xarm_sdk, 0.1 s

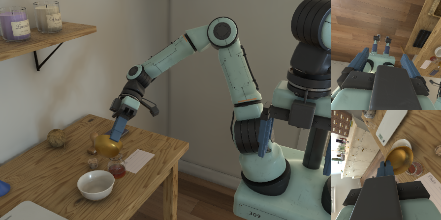R 152 -530 964, 81 12 -57, -34 -70 -63, 5. L 296 -24 1155, 0 0 -100, 0 -100 0, 94. Camera 803 8 1470, -78 -44 -45, -49 87 0
right.set_servo_cartesian([152.1, -530.4, 963.7, -132.3, -32.3, -56.0])
right.set_gripper_position(44)
left.set_servo_cartesian([296.4, -23.8, 1154.5, 180.0, 0.0, 0.0])
left.set_gripper_position(850)

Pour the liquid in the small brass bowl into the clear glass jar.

right.set_servo_cartesian([170.0, -547.2, 961.4, -145.5, -30.3, -46.1])
right.set_gripper_position(0)
left.set_servo_cartesian([296.5, -23.8, 1154.5, 180.0, 0.0, 0.0])
